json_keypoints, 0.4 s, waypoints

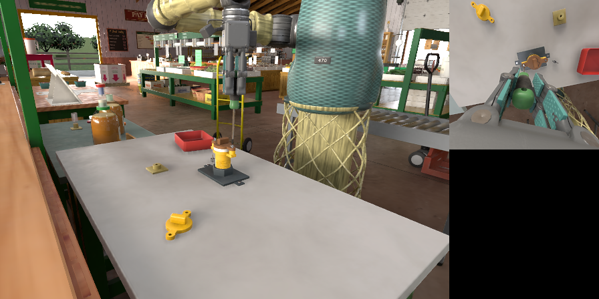R 730 -112 255, 0 0 -100, -81 -58 0, 28. Camera 1374 209 331, -84 -45 -32, -48 88 2
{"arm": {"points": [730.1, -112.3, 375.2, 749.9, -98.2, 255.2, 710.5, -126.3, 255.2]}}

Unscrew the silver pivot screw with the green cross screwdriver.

{"arm": {"points": [730.7, -112.4, 365.9, 745.5, -103.1, 245.9, 715.6, -121.5, 245.9]}}
